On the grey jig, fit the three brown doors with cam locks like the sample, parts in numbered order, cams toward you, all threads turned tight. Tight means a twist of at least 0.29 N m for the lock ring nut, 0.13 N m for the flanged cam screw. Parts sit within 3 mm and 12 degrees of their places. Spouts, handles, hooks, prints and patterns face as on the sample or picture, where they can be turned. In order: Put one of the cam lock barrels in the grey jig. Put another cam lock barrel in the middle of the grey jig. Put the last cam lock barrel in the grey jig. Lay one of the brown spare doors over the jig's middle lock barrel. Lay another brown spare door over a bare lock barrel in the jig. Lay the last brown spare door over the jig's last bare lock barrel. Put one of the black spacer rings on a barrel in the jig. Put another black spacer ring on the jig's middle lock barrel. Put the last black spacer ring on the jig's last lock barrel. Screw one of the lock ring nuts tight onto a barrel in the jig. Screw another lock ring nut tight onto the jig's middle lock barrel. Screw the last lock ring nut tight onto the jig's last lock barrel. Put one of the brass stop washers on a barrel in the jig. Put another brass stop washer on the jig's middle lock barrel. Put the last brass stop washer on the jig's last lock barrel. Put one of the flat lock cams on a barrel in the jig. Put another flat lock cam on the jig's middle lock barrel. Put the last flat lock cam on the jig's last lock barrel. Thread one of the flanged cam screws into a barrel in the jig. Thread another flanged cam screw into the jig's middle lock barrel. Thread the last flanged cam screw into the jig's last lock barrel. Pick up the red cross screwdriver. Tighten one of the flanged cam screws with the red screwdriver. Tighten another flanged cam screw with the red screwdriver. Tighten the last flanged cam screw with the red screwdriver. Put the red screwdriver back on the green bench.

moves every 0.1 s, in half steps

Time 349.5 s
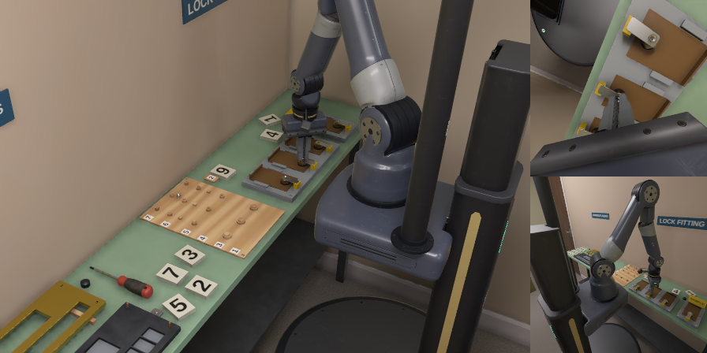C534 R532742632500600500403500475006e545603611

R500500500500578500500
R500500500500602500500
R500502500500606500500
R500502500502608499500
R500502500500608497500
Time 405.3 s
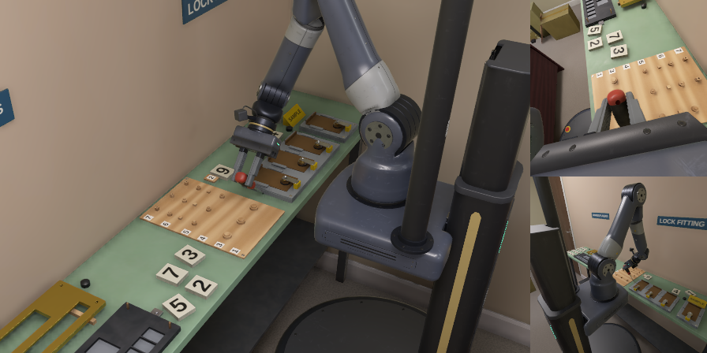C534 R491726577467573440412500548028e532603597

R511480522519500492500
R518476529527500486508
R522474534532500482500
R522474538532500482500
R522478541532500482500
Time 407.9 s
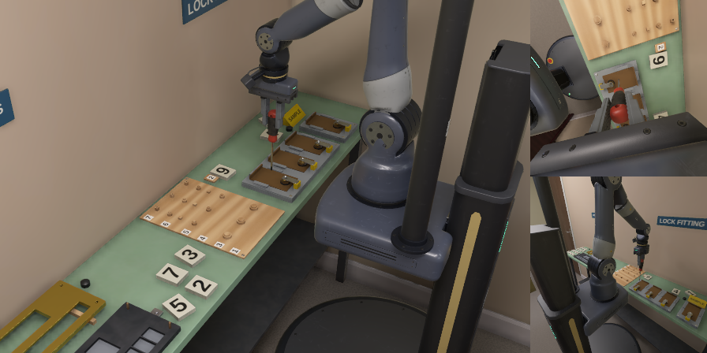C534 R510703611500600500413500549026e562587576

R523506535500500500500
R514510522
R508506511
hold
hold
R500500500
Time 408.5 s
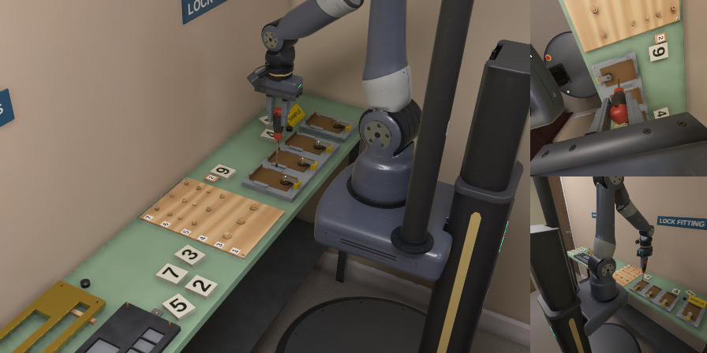C534 R513705615500600500413500549026e561588578

R502500499
R511500492
R522498482
R528498477
R526498479
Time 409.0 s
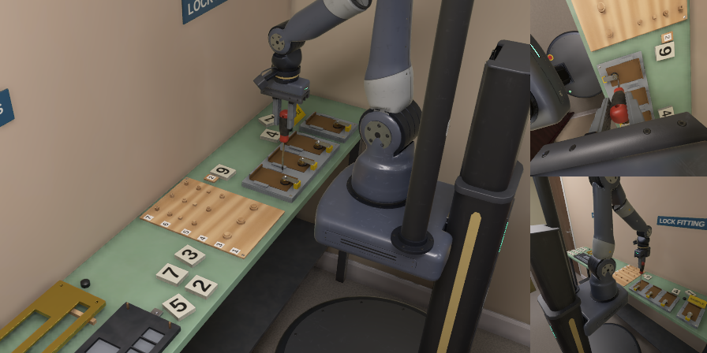C534 R518705612500600501413500549026e565587575

R519500486
R511500492
hold
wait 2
R500500500
R502504499
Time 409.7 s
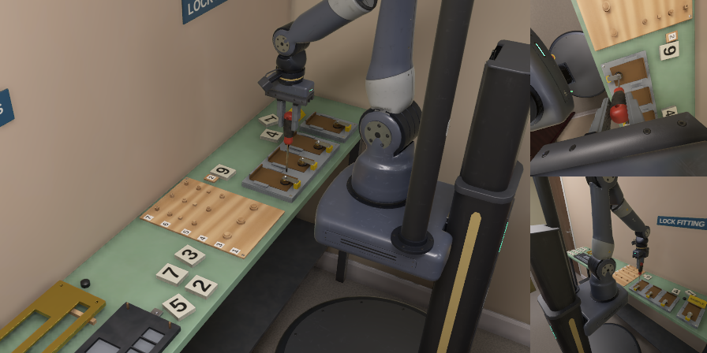C534 R519705610500600500413500549026e567587573

R500508497
R499510498
R497510500
R499510498
R499510498
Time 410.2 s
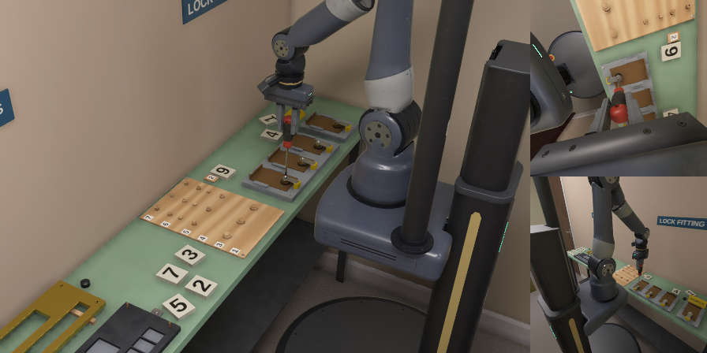C534 R519707609500600500413500549026e565587574

R499510498
R499508498
R501500502
hold
hold
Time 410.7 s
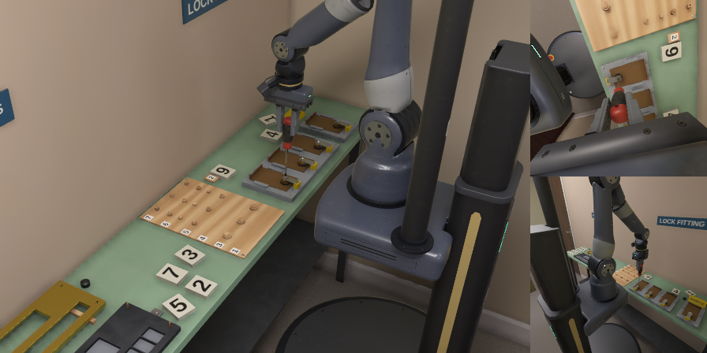C534 R519708609500600500413500549026e564587575

hold
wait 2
R502502499500510500500
R500502500500526500500
R500504500499552498500
R500506500499570498500
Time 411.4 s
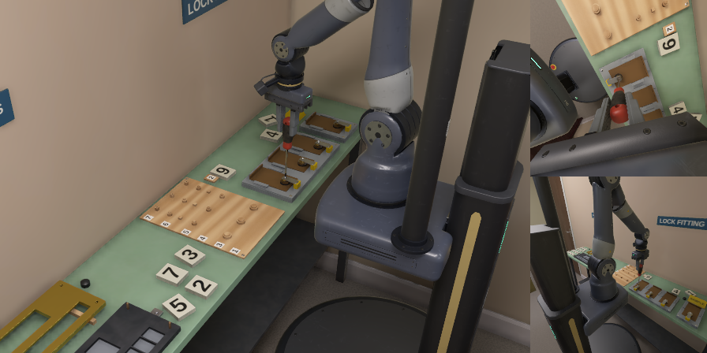C534 R519708609500600500424500565026e564587575

R500506500500562500500
R500500500500496500500
hold
hold
hold
hold
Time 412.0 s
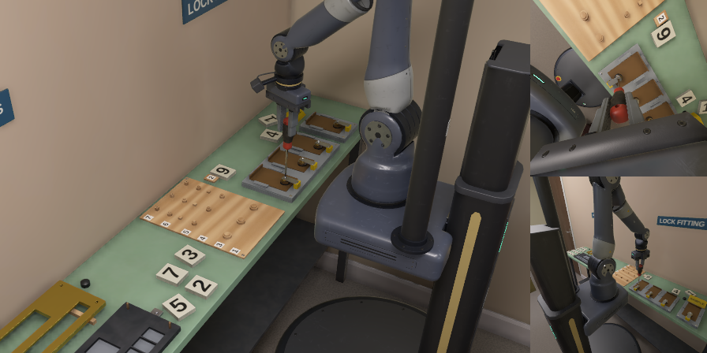C534 R519708609500600500433500574026e564587575

R501502502500544500500
R500502503500580500500
R500502503500560500500
R501502502500522500500
hold
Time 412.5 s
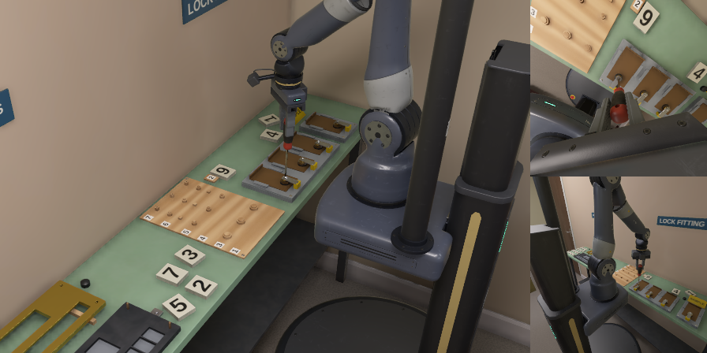C534 R519708610500600500465500594026e564587575

hold
R501502502502544499500
R501502502502580499500
R501502502502560499500
R501502502500526500500
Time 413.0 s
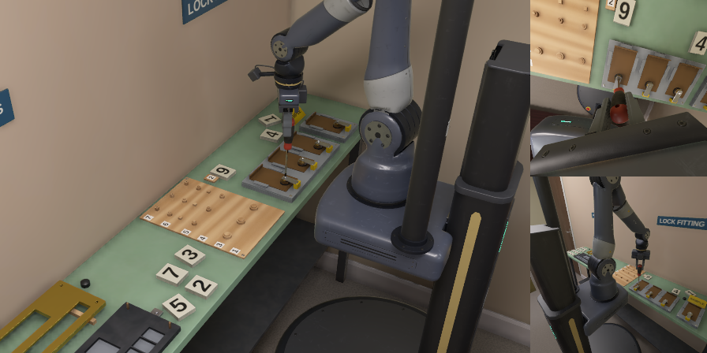C534 R519708610500600500500500600026e564587575

hold
hold
R501502502500494500500
R501502502500486500500
hold
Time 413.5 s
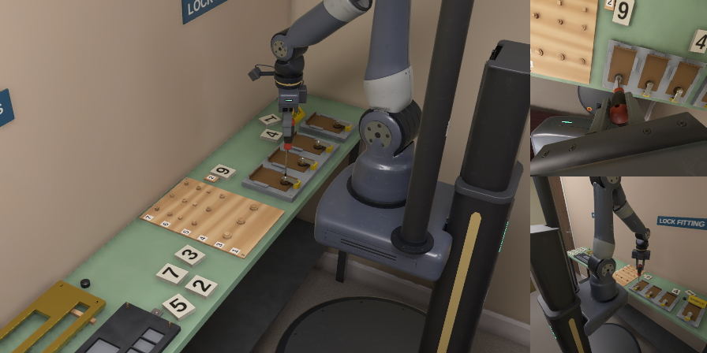C534 R519708610500600499498501600026e564587576

hold
hold
R504492505502494499500
R508482511500490500500
R517482527500488500500
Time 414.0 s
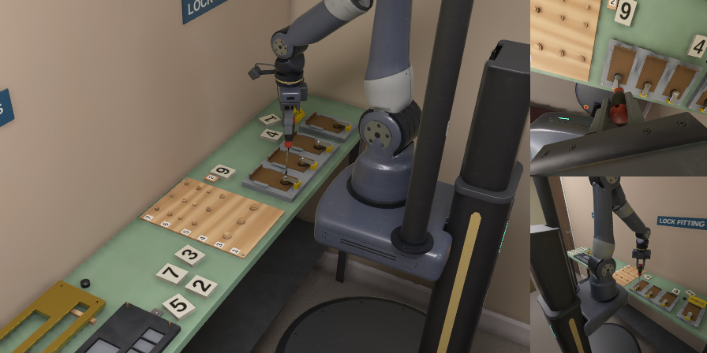C534 R519706611501600500493500600026e565587575

R524488544500490500500
R533494560500490500500
R539498568501488502500
R537500565500488500500
R530502555500490500500
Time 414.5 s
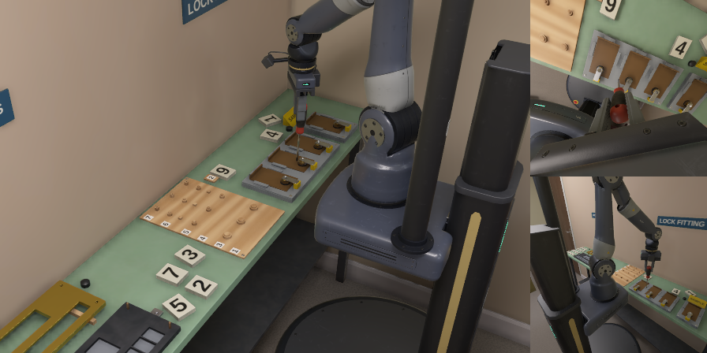C534 R528705626500600499482501598026e565587579

R524506540502492499500
R516508526502492499500
R507506513
hold
hold
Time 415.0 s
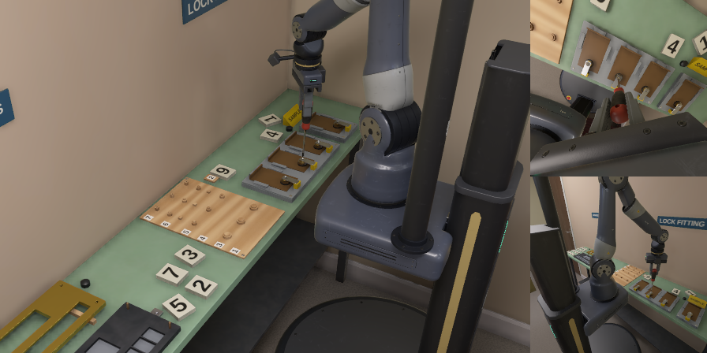C534 R531706632500600500477500597026e564588583

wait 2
R500500500
R500502500
R501504502
R500504500
R500504500
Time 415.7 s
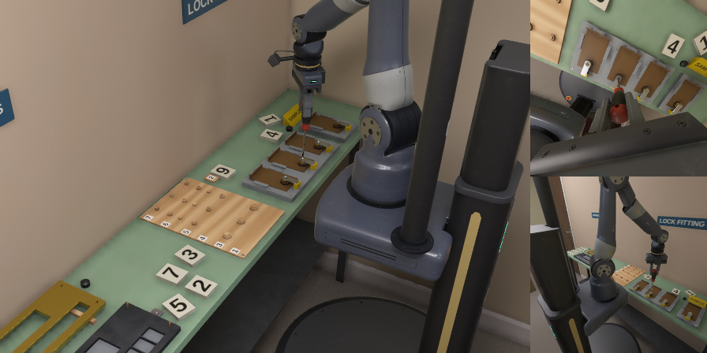C534 R531707633500600500477500597026e564588583

R500504500500502500500
R502506499500512500500
R502506499500526500500
R501504502500550500500
R501506502500574500500
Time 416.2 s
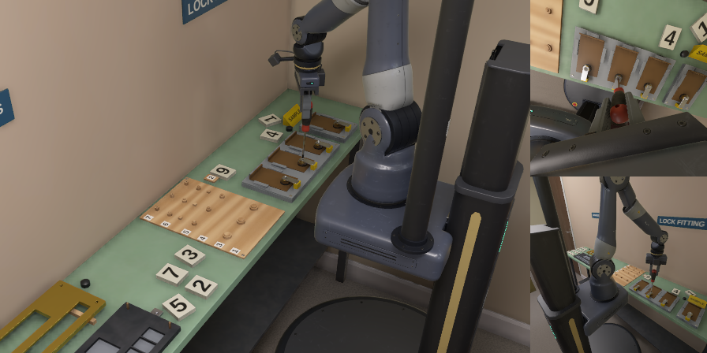C534 R531708633500600500498500600026e563588584

R501506502500592500500
R501506502500604500500
R501504502500608500500
R503504500500612500500
R503504500500610500500
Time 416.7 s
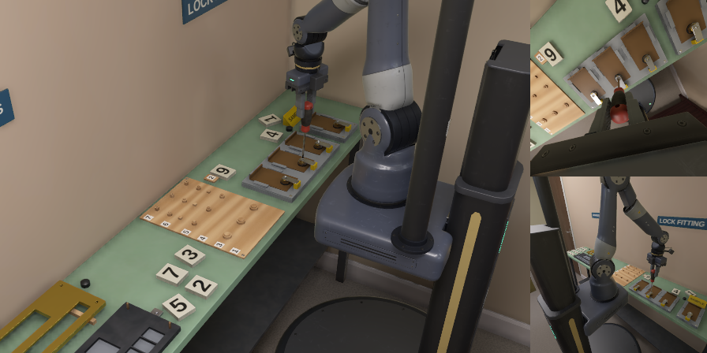C534 R532708633500600499580500560026e563588584

R503504500500606500500
R503504500500582500500
R500500500500500500500
hold
hold
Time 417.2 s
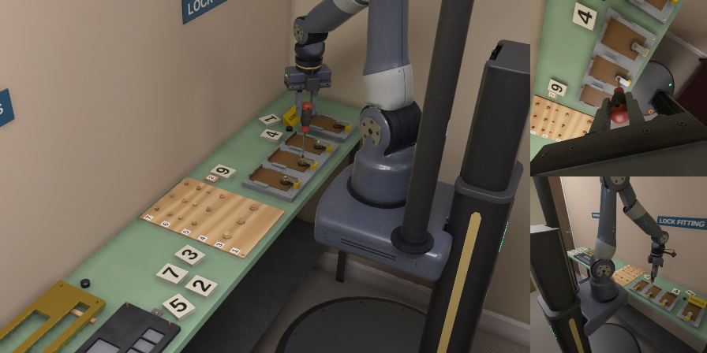C534 R532708633500600500597500525026e564588584

hold
hold
R500500500500508500500
R502502499500542500500
R503502500500574500500
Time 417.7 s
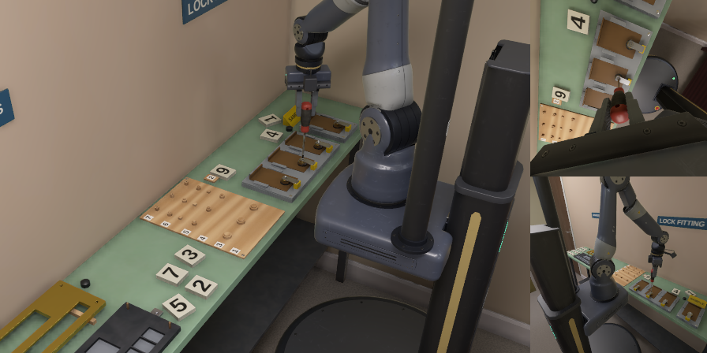C534 R532708633500600500600500504026e564588584

R503502500500558500500
hold
hold
hold
R502502499500544500500
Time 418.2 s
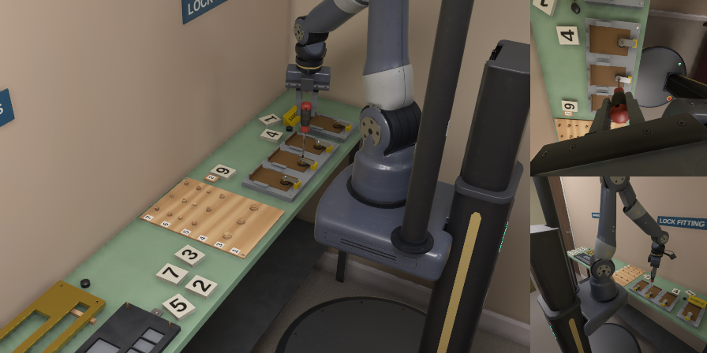C534 R532708633499600499599501484026e564588584

R502502499502580499500
R502502499500560500500
R502502499500522500500
hold
hold
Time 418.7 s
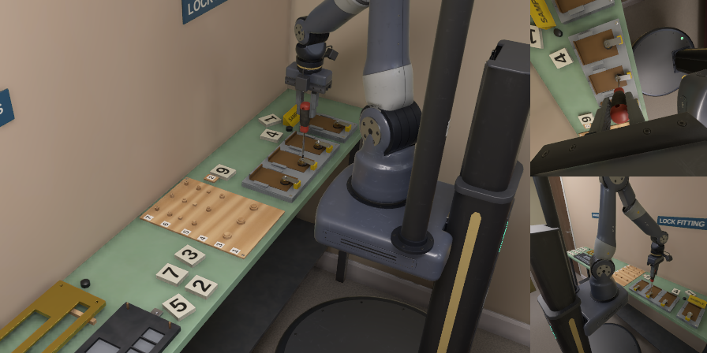C534 R532708633499600500587501451026e564588584

R500502500500494500500
R500502500500486500500
hold
hold
hold
R501498502
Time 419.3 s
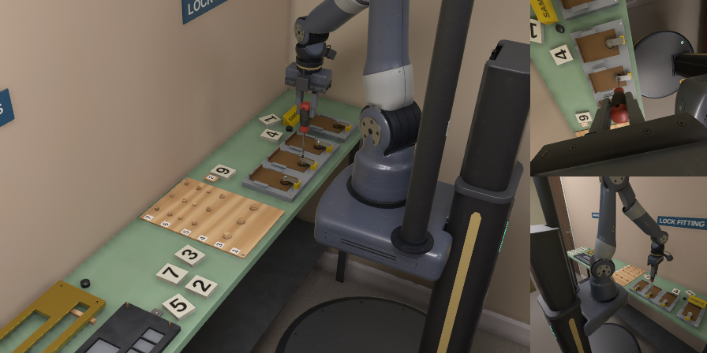C534 R532708633499600500590501457026e564588584

R501492502500496500500
R504486505500484500500
R505486511500470500500
R510488520500452500500
R513492525500436500500
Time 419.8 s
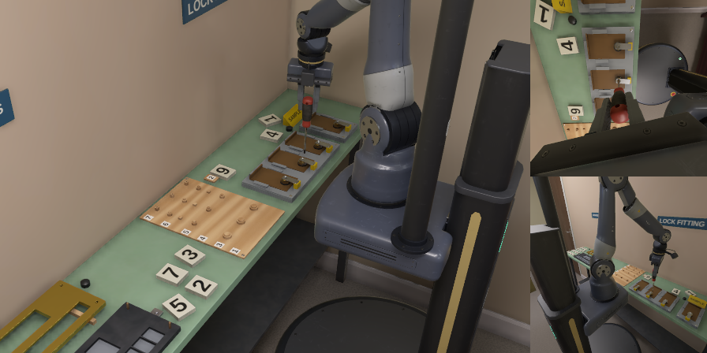C534 R534705636499600500599501484026e565588583

R518496532500424500500
R519498533500418500500
R520498535500414500500
R519498536500412500500
R519500536501412502500
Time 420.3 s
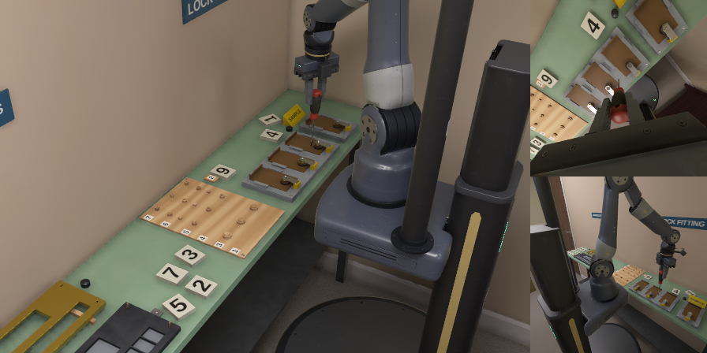C534 R539705645500600499582501558026e565589588

R519500536501414502500
R519500533502412499500
R517502530502414499500
R514502527500424500500
R511502522500438500500
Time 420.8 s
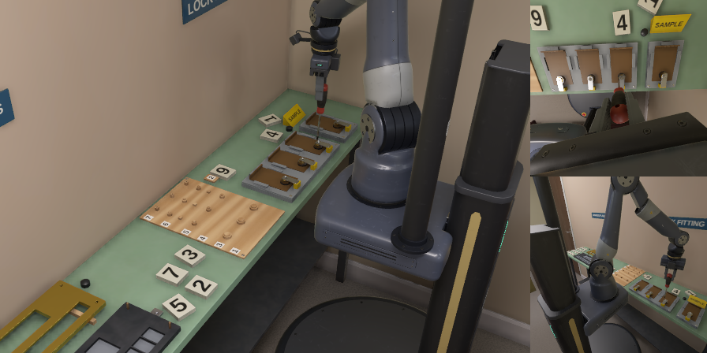C534 R543705653500600500520500598026e565591594

R508504514500456500500
R505506506500474500500
R502504503500488500500
hold
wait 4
R500500497
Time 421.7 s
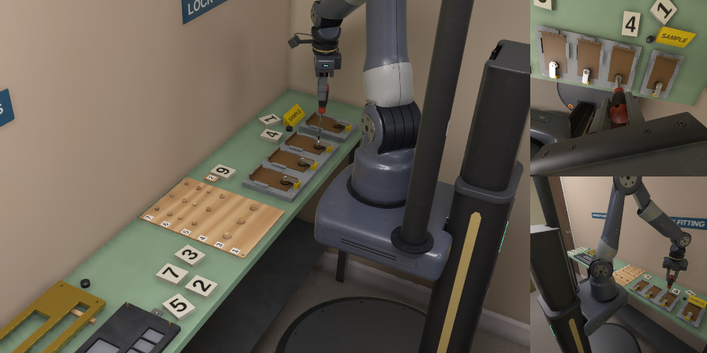C534 R544706655500600500502500600026e564591596

hold
R500498497
hold
hold
R500502503
R500504503
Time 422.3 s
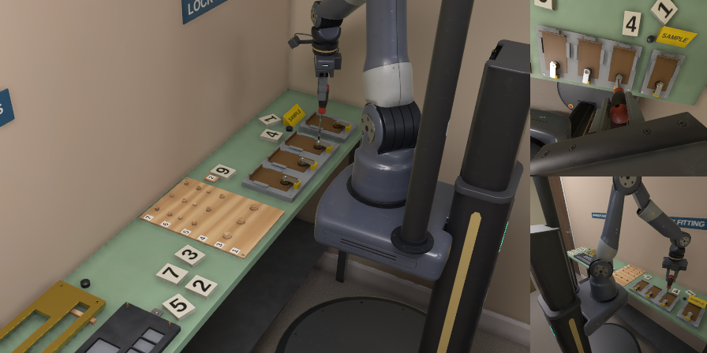C534 R544706655500600500502500600026e564591596

R501504502
R500504500
R500504500
R500504500
R500504500500510500500
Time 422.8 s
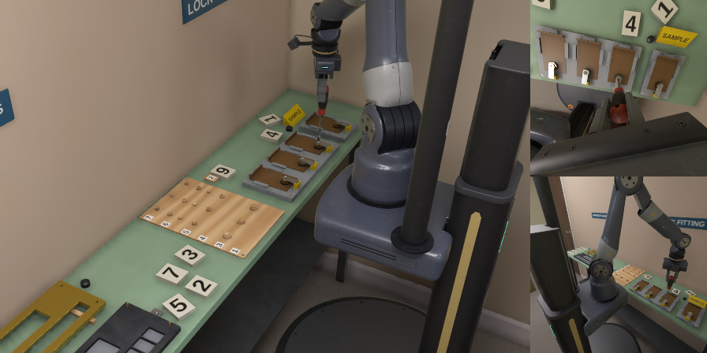C534 R544708655500600500502500600026e564592597

R500504500500526500500
R500504500501550502500
R500506500501574502500
R501506502500594500500
R501506502500606500500
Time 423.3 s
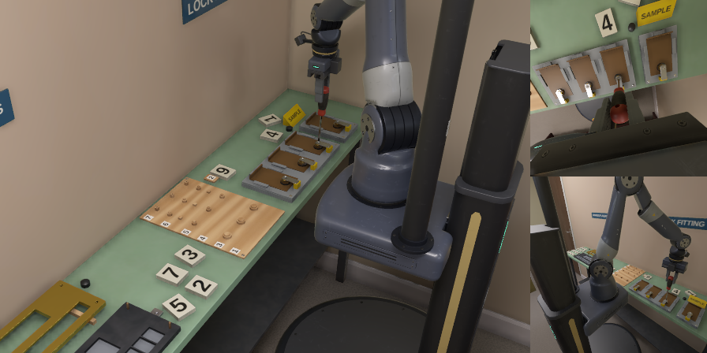C534 R544708655500600500553500585026e564592597

R503506500500610500500
R503506500500608500500
R502506499500580500500
R502506499500556500500
R500500500500488500500
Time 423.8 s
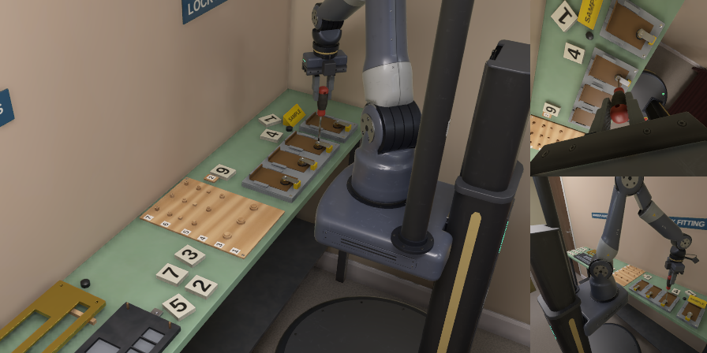C534 R545708656500600499598500521026e564592597

hold
hold
hold
hold
R502502499500542500500
R503502500500578500500
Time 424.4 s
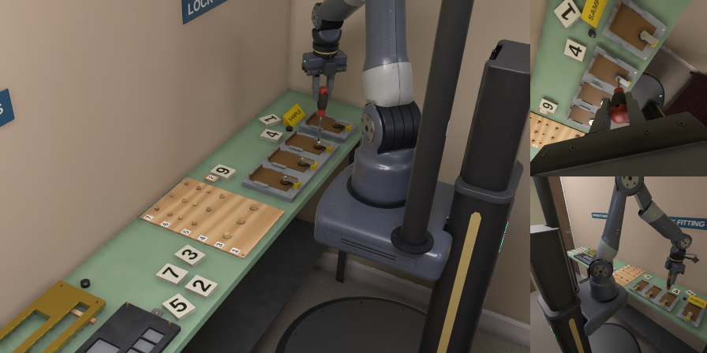C534 R544708656500600499597500523026e564592597

R502502499500560500500
hold
hold
hold
R501502502500496500500
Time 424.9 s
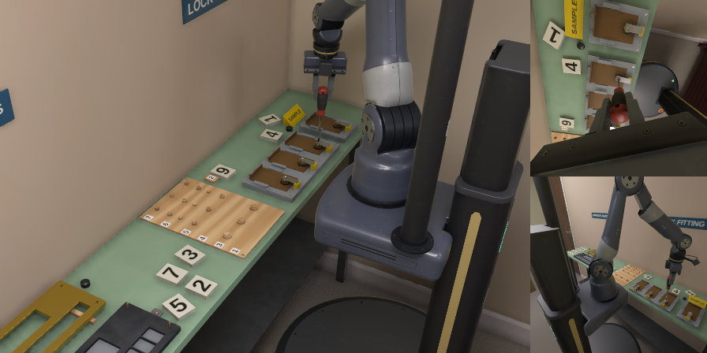C534 R545708655499600499600501498026e564592597

R501502502500488500500
hold
hold
hold
R500488500
R499472498502496499500
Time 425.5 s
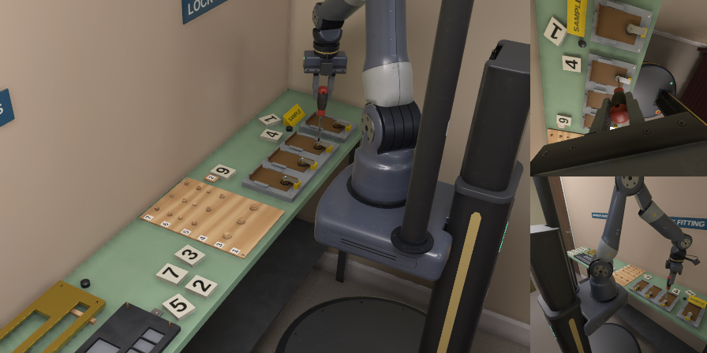C534 R545707656499600499600501502026e564592597

R495454494501488502500
R488448487502478503500
R472450468502464503500
R453458448502452503500
R438474431504444505500
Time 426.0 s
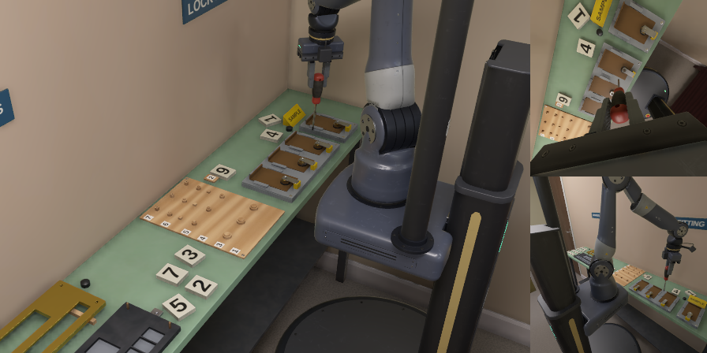C534 R538695649498600501596502529026e567588585

R431490421506440505500
R425496416506436505500
R422498416506436505500
R422500416506436505500
R424500419508436504500
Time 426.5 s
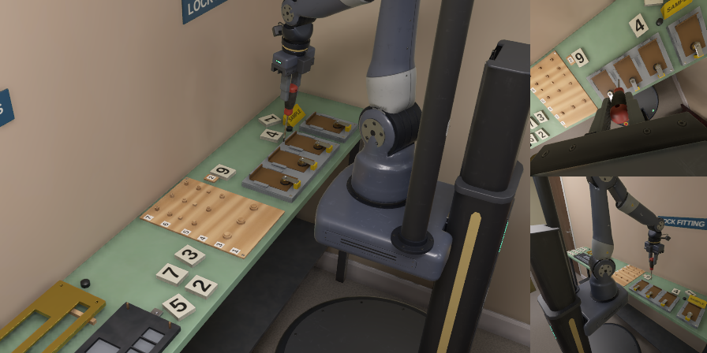C534 R518693627492600505564501577026e569587573

R426500418507436503500
R424500419508438504500
R424500419510438503500
R423500417511436502500
R423500417511436502500
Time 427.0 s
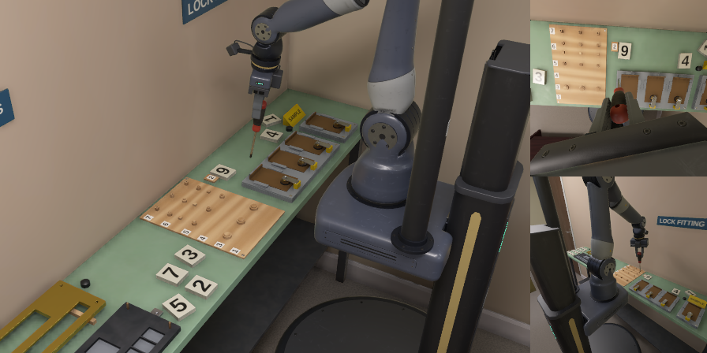C534 R498693604487599508510493599026e568587571

R422500416511436502500
R423500417511436502500
R424500419513436501500
R422500418514436499500
R420500417514438499500
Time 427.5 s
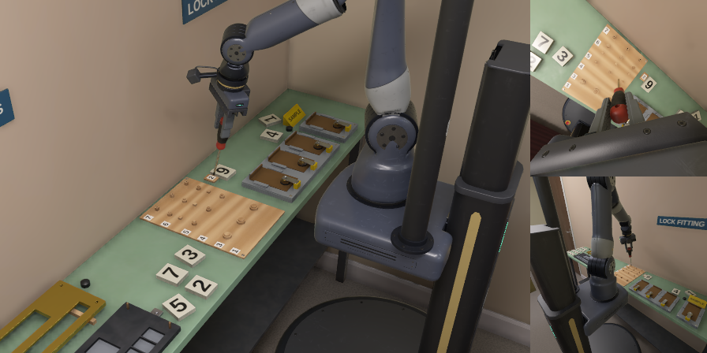C534 R477693582482598512452481586026e557588569

R420500417514436499500
R424498419516438498500
R424498419516438498500
R423500417518438497500
R424500419518440497500
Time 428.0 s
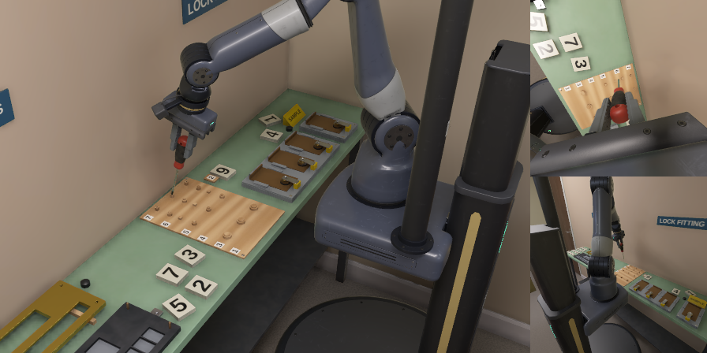C534 R456693558476596515413472540026e541593562

R426498421518440497500
R424498419518438497500
R424498419519438496500
R426500418521440495500
R427504419521442495500
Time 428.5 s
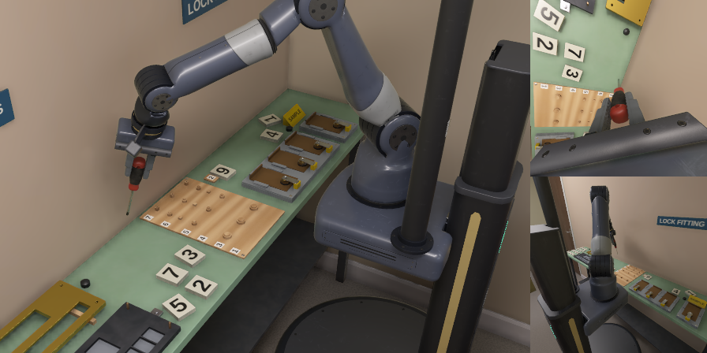C534 R435693536472594518405475482026e525603550

R432524426522440496500
R440548437522440496500
R457570454523440494500
R473582473523444494500
R487578489519450496500
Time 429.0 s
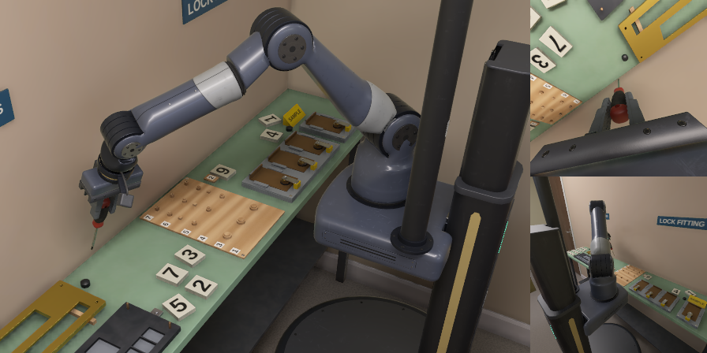C534 R421708520467592521429490430026e511619539

R496564498516460496500
R503546500512472496500
R504532502508482497500
R504514502503490500500
hold
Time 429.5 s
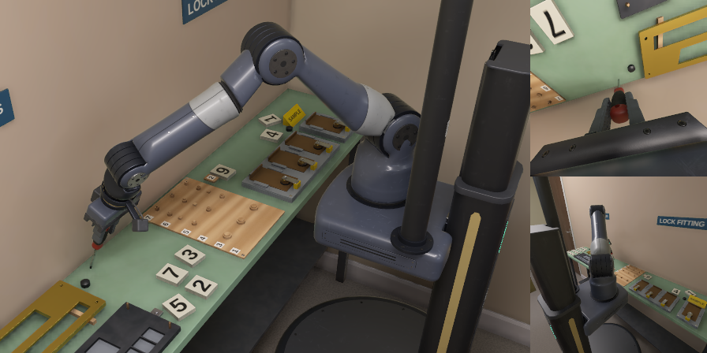C534 R420720520464591522449500414026e508623537

hold
hold
R504502499498502497508
R508506497495502494500
R512508496493500487500
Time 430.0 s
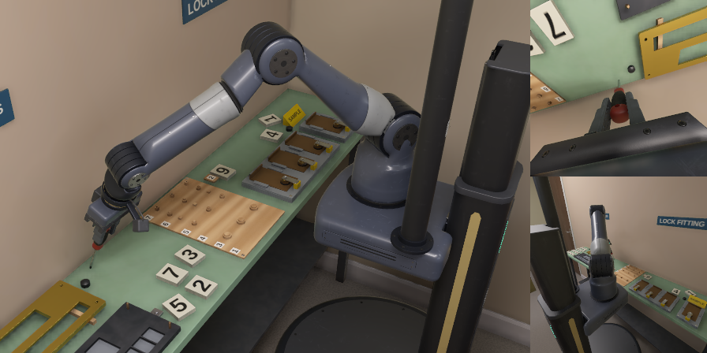C534 R421720520465591521448500415027e508623537

R517512493491500484508
R522516489489500481500
R525518487486500481500
R531522485486500478500
R534528483486500478500
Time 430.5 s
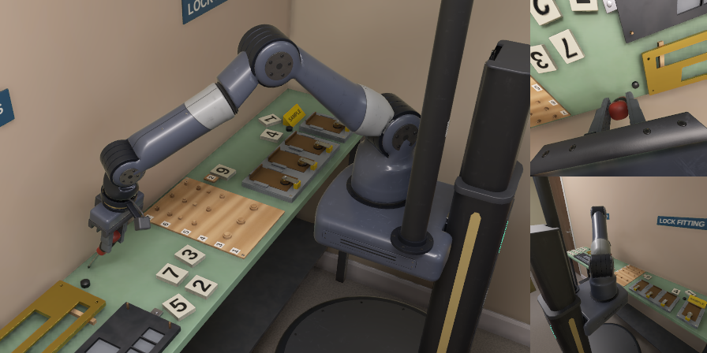C534 R426724516480597512448500414027e506625538

R536534481488500479500
R536538481489500481500
R536542481488500484500
R533546481491500487500
R528550485493500490500
